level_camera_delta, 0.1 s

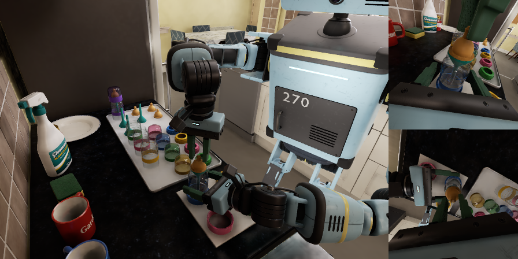R 15 359 467, 1 100 0, -94 1 34, 26. L 13 450 466, -74 25 62, 64 -1 77, 75. Base. Camera 516, 0 52 86, 100 -1 0

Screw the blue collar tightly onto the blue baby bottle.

R500495500500500500540
